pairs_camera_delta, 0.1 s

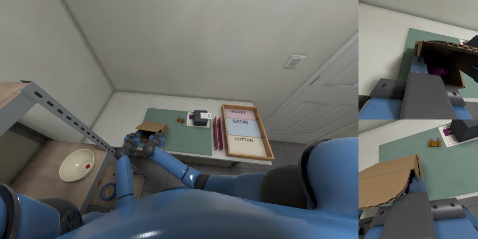R -126 108 844, 13 -22 97, 98 17 -9, 2. L -285 90 860, 15 -45 88, 99 11 -11, 2. Base. Head -7 55. Camera 896, 0 -57 -82

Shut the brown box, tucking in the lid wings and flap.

R: position x=+0 y=+6 z=+4 rotation rx=+2.0 ry=+0.5 rz=-1.0 grip=+14 | L: position x=-2 y=+6 z=+5 rotation rx=+6.0 ry=+0.0 rz=+0.0 grip=+2 | base forward=+0 left=+0 turn_left=+0.0 | head pan=+0.1 tilt=+0.0
